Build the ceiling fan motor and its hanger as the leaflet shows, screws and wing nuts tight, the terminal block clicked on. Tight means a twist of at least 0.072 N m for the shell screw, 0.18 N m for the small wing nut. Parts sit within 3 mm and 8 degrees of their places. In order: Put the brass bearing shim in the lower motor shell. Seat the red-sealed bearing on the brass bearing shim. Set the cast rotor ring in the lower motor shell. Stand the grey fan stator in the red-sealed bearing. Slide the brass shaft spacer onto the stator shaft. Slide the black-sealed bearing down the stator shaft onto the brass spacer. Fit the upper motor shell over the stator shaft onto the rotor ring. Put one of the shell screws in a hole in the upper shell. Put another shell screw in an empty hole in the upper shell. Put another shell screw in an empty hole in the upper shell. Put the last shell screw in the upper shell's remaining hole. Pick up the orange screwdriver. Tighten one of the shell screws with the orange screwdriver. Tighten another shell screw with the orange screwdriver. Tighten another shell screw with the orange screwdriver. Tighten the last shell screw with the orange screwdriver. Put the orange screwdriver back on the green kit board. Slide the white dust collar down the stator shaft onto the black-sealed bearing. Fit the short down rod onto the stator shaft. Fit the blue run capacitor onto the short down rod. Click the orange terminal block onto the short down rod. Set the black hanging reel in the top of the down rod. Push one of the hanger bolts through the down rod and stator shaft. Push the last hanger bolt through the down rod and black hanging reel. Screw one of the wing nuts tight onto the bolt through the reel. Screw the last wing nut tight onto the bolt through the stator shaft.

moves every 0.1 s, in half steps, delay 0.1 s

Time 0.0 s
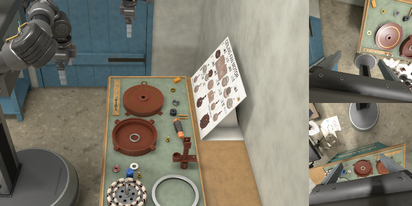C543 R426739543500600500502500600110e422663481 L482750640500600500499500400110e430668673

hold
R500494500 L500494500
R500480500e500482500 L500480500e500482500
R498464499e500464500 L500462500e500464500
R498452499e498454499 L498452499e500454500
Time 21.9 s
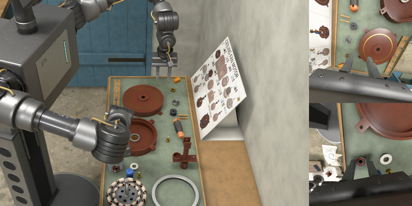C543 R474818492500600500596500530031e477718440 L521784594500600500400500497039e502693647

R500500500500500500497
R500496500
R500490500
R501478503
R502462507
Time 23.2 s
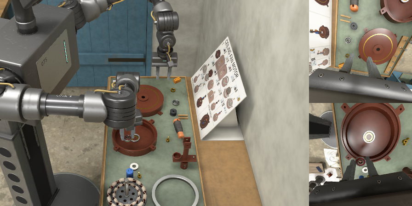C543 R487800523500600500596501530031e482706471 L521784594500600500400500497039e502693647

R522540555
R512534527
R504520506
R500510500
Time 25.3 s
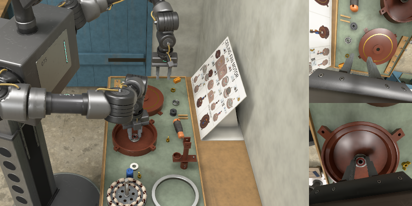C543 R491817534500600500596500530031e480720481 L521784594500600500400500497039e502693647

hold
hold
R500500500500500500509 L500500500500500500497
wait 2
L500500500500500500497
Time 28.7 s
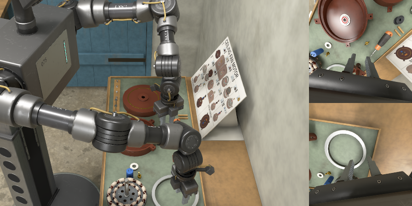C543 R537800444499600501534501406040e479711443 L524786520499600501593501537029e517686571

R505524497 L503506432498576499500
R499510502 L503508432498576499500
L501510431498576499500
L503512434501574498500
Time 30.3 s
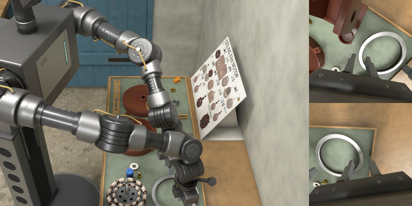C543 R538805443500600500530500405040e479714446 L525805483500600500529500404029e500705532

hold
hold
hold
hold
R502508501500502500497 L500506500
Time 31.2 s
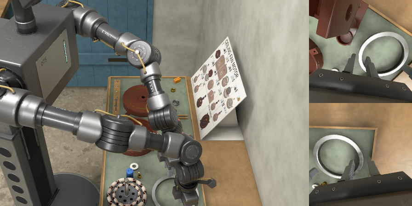C543 R538810443499600500529500404034e479721451 L526810483500600501529500404029e498711531

R503540499500500500497 L502540501498500499500
R501526503 L500526500
R499512502498500499497 L499514502
R500504500
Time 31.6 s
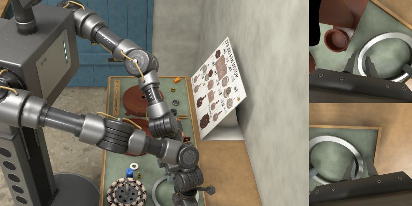C543 R539817443500600501529501404028e478727455 L526817483500600500529500404029e497716530

hold
hold
hold
R500498500500500500472 L500500500500500500470
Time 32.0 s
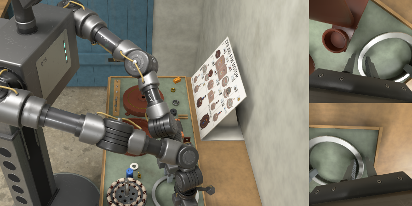C543 R539818443500600500529500404028e478727455 L526818483500600500529500404029e497716530

hold
hold
hold
hold
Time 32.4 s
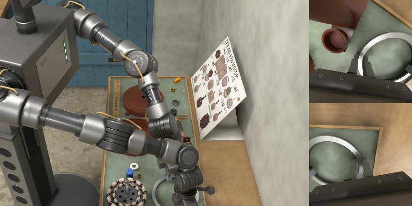C543 R538818443500600500530500405015e478727455 L526818483500600500529500404015e497716530

hold
L500498500
R500494500 L500494500
R500490500 L500488500
R500478500e502486494 L499478502
R498468499 L497468501
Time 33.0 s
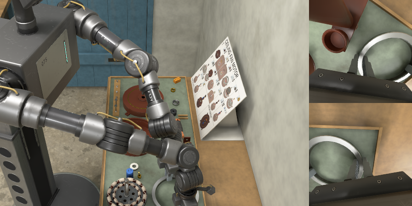C543 R539817443500600500530500404014e479725454 L526817483500600500529500404015e497714530

R494452500 L494452500
R488438498 L489436501
R480420502 L480418502
R472406508 L470406507
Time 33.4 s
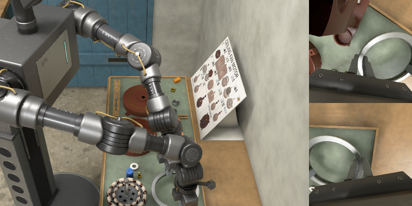C543 R537806443500600500530500405015e478714442 L525806483501600500529500404015e500703533

R465398518e479412422 L462402519
R457404530e477408440 L454408531
R449418547e477414455 L449420549
R446428558e480426470 L446430558
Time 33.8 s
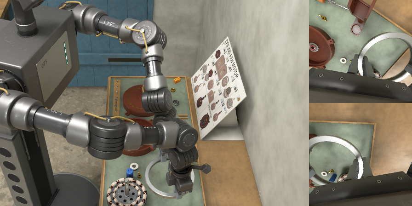C543 R529787448500600499530499405015e474695429 L517786487502600500530499405015e505685543

R440446569e484440484 L440448569
R440458575e490448499 L439458577
R440474582e497464510 L441474584
R442484588e503484516 L441486590
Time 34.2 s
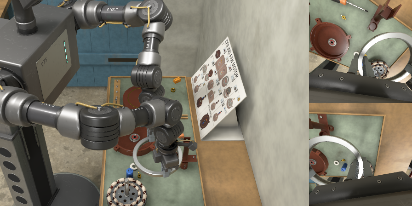C543 R517777463500600500530500404014e472685428 L505776502501600499530499405015e510675558

R444496589e510496526 L443498591
R447506592e515494538 L445508592
R450518591e519494552 L449518593
R453526592e521504559 L453526594
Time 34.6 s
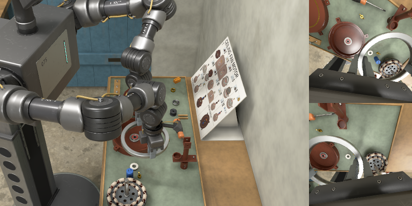C543 R506777482500600500529500404014e475684437 L493777521501600499530499405015e513674571

R458534590 L458536591
R463542589 L462544591
R473554584 L472554586
R484562577 L483562579
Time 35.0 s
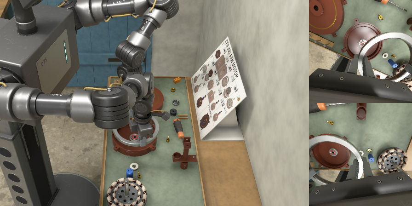C543 R498785501500600500530500404014e480691451 L485785541501600499530499404015e517683581

R495566561 L494566563
R504564547 L503564549
R506548527e505546529 L505548529
R503528511 L502528513
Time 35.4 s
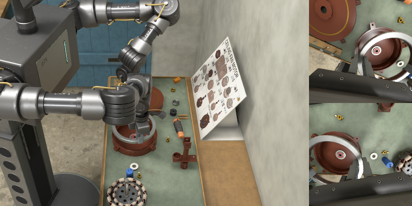C543 R497799513499600500530500405014e482702462 L485799553501600499529499404015e520696589

R500512500 L501512503
hold
hold
hold
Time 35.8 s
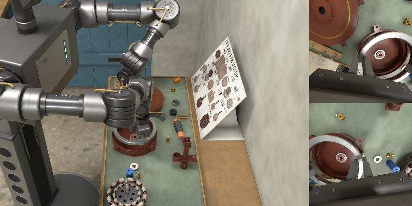C543 R497802514500600500530500404014e482704463 L485802554501600499529499404015e520698590

hold
R501500498 L500502500
R499504496 L499506497
R499512496 L499512497
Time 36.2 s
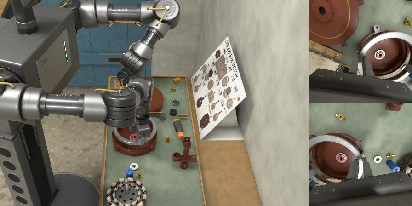C543 R497802514500600500530500405014e482705463 L485802554501600499529499404015e520699590

R501516496 L501516498
R501520496 L503520499
R501520496 L503522499e503528505
R501518498 L500518500e499530508
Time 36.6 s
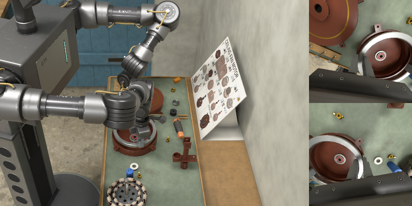C543 R498806514500600500530500404014e482708463 L485806553501600499529499404015e520704590

R501512498 L500514500e501528511
R501508498 L500510500
R501508498 L500508500
R499506497 L500506500
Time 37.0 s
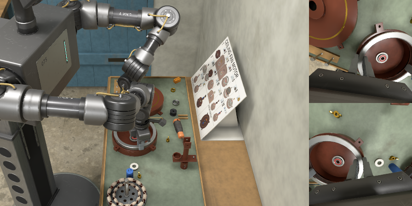C543 R498809514500600500530500405014e482710463 L485809553501600499529499404015e520708592

R499506497 L500506500
L500504500
R501500498
L500500500
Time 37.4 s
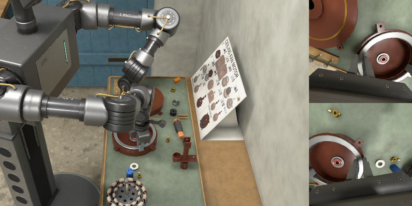C543 R498811514500600500530500405014e482711464 L485810553501600499529499404015e520709592

hold
hold
hold
R500500500500500500500
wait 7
R500500500500500500513 L500500500501500503513
hold
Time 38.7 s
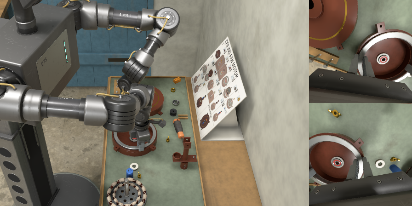C543 R498811514500600500530500405014e482711464 L485811553501600499530499404015e520710592

hold
hold
hold
hold
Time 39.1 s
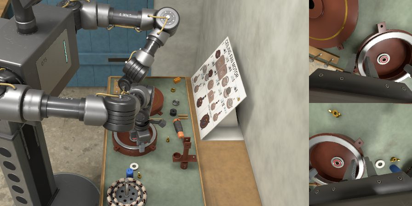C543 R498811514500600500530500405027e482711464 L485811554500600500530500405028e520709592

R498498499 L501498498
R498492499 L500492500
R501482498500502500500 L502482501
R499464496 L503464505501494498500
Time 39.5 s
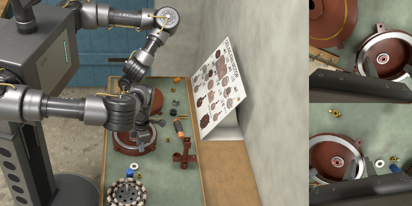C543 R498809514500600500530500404027e482709463 L485809553500600500530500404028e520708592

R497446489500504500500 L508448513500484500500
R495426471500506500500 L524432531500468500500
R490414453500508500500 L540428551500454500500
R486412432500510500500 L557438571500444500500e476434619
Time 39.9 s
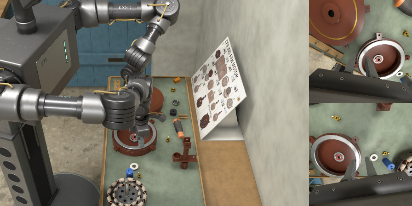C543 R497795508500600500526500403027e481699455 L490796560500600500549499413028e519695603

R484416413500512500500 L569452585499440502500e462452637
R482426400500512500500e466426403 L577468594499438502500e452470636
R481436395499512502500e458422409 L576482596500438500500e447492624
R479444390499514502500e450436406 L578492597500438500500e445518611
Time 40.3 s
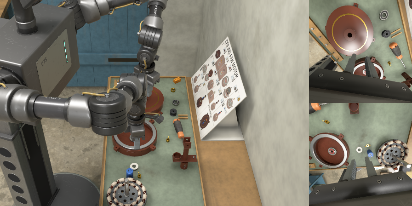C543 R493778488501600500517500401027e474684435 L506788579500600499583500444028e510688632

R478454386499514502500e444458400 L580500597502438501500e450526595
R479472384499512502500e440480399 L580512597502438501500e458522573
R481492389500512500500e442494408 L579522595503438499500
R483520408500510500500e455510431 L574538591503438499500
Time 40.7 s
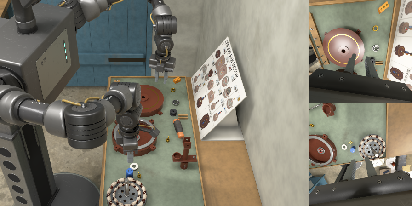C543 R488772464501600500508500400027e462678415 L523790599499600499599501486028e500693649

R488538433499508502500e473524453 L568552583503440499500
R493538464e489530475 L554568566501448498500e496552513
R498526487 L536570543501460498500e501552504
R499514496 L518558523501474498500
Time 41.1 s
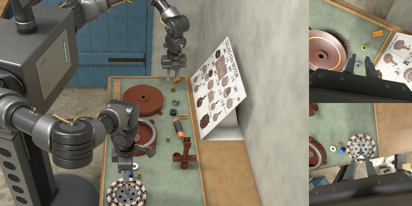C543 R486779455500600500504500400027e458683408 L534803614499600499597501525028e499702652

L508534507501488498500
L501516498
hold
hold
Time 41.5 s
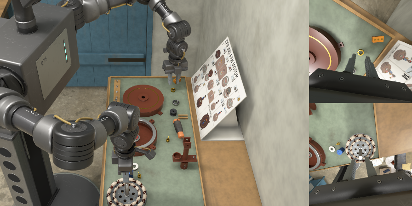C543 R486779455500600500504500400027e458683408 L535807614500600500595500530028e499705651

R501500503
R499500502500502500500
R499500497 L503498497500502500500 B500500501
R497500495 L502498494 B500500504
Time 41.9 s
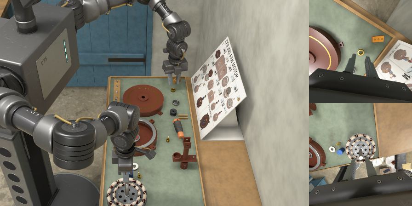C543 R486779455500600500503500400027e458683408 L535808614500600499596500529028e499705651

R496500494 L502500492 B500500507
R495500496500502500500 L502500492 B500500509
R494500494 L507500490500502500500 B500500511
R491500489500504500500 L509500484500504500500 B500500514
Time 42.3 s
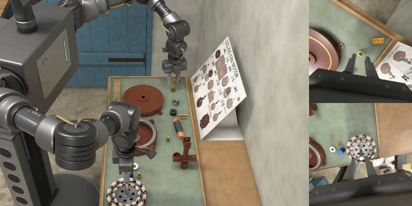C543 R487780456500600500505500400027e460684408 L534807616500600500595500531028e498705652

R488500486500504500500 L511500478500504500500 B500500516
R487498483500504500500 L512500475500506500500 B500500517
R483498480500506500500 L516500469500506500500 B500500519
R480500477500508500500 L519500466500506500500 B500500520
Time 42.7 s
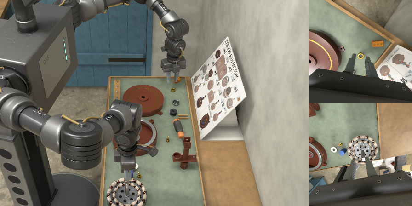C543 R489779457500600500506500400027e464684408 L533808618500600500595500532028e495705653

R479500474500508500500 L521500462500508500500 B500500522
R479500472500508500500 L523498461500508500500 B500500523
R478500472500508500500 L524498459500508500500 B500500523
R476500471500508500500 L525498455500508500500 B500500523
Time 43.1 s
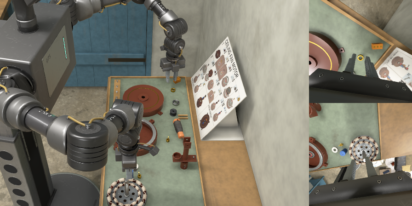C543 R489779458500600500507500400027e468684408 L532808620499600500594501533028e493706653

R474500469500508500500 L525500454500510500500 B500500524
R475500467500510500500 L525500454500510500500 B500500524
R474500469500510500500 L525500454500510500500 B500500523
R474500469500508500500 L527500454501508498500 B500500523
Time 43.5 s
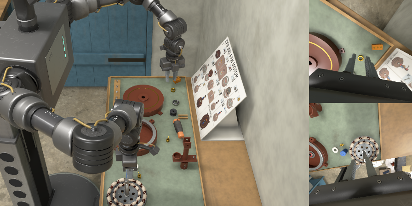C543 R489779459501600500507500400027e471685406 L532808620499600500594501533028e491706652

R474500469500508500500 L527500454501508498500 B500500522
R474500469499510502500 L525500455500510500500 B500500521
R476500469499510502500e473496472 L525498455500510500500 B500500519
R478500472500508500500 L524498457500508500500 B500500518
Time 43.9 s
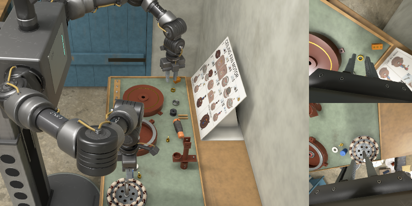C543 R489780458500600500507500400027e473685405 L532808619499600500595501533028e489707649

R479500474500508500500 L523500461500508500500 B500500516
R481500475500506500500 L520500464500506500500 B500500514
R484500478500506500500 L517500468498506499500 B500500512
R485498481500506500500 L516498471498506499500 B500500510
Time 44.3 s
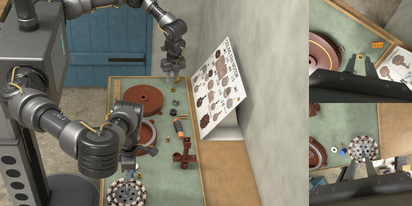C543 R488780457500600500506500400027e474686404 L533808618499600499595501532028e488708646

R487498483 L514500475500506500500 B500500508
R488500486498504499500 L512500481 B500500505
R491502489 L509500484500502500500
R492500491500502500500 L509500486501502498500
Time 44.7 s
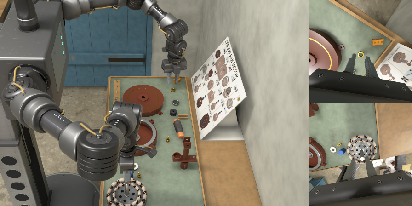C543 R487780456501600500505500400027e473686402 L534808616499600499595501531028e489708644

R494500494500502500500 L506500489
R496500494500502500500 L502498492500502500500
hold
hold
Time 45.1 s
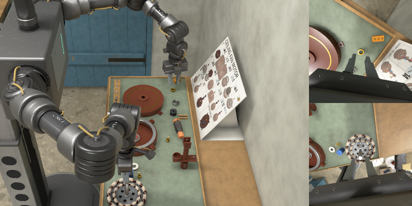C543 R486780454501600500504500400027e472686401 L535807614500600500596500529028e490708642

hold
R500504500500512500500
R500512500500524500500
R501528498500532500500
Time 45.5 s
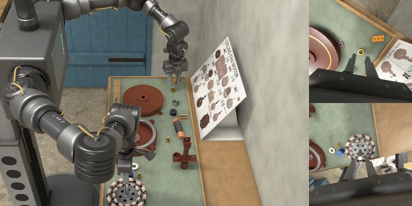C543 R486781454501600500495500400027e472687401 L535807614500600500596500529028e490708642

R503542499499534502500
R501556498499522502500
R500562500500508500500
R500558500501502498500
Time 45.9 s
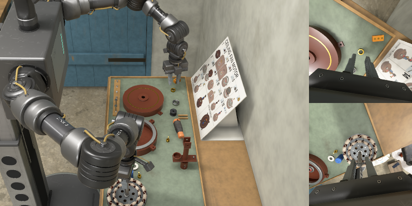C543 R487792454499600499479499402027e475695402 L535807614500600500596500529028e490708642

R499548502
R500530500e505516504
R500514500
R500504500500500500500 L500500500
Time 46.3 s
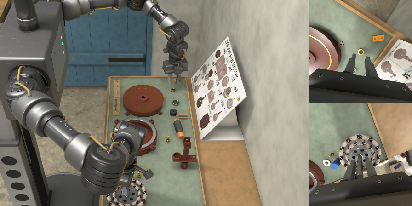C543 R487799454500600500478500402027e476699403 L535807614500600500596500529028e490708642

hold
hold
R498500499500500500472
hold
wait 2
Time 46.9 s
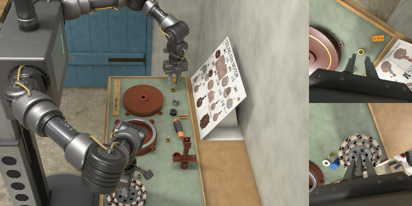C543 R487799454500600500478500402016e476700403 L535807614500600500596500530028e490708642

hold
hold
R499498497
R499494497
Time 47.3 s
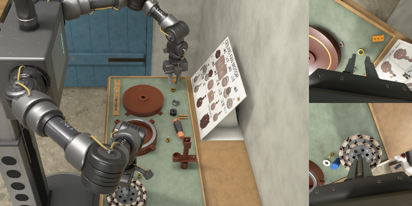C543 R487799454500600500478500402014e476700403 L535808614500600500596500530028e490708642

R499486497
R500474500
R500460500
R498448499
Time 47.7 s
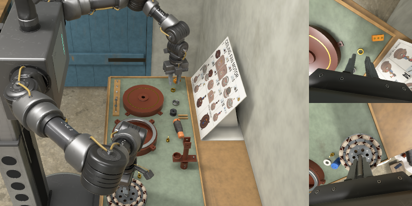C543 R487797454499600501478501402014e475698402 L536808614499600500596501530028e490708642

R499442502
R501422515
R503416530
R504420552e521434538
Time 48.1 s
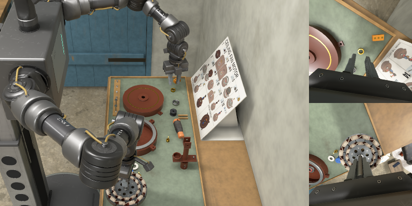C543 R487784456499600500478500402014e475690403 L536807614500600500596500529028e490708642

R504428573
R505436590
R505448601
R504460604
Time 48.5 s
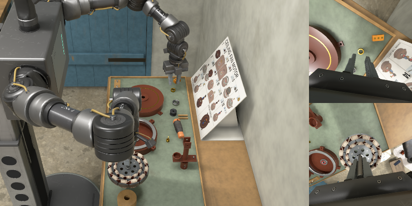C543 R488774473499600499478499402014e485679419 L535807614500600500596500530028e490708642

R505468607e548472604
R504478606e543480606
R504484606e537484607
R502488606e530492608
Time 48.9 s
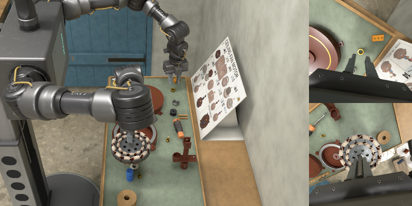C543 R489771495500600499478499402014e496676441 L535808614500600500596501530028e490708642

R502492606502498501500e522496608
R502502604e517502604
R503510602e513510603
R502522593e510524598
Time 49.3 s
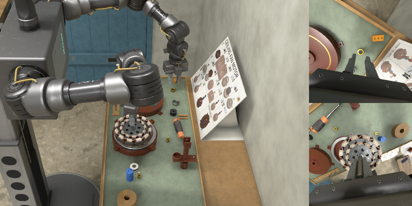C543 R490774518499600500479500402014e501678464 L535808614500600500596500530028e490708642

R503534583e507534588
R503546564501498498500e506544571
R501548542e504546552
R500534519e502530528
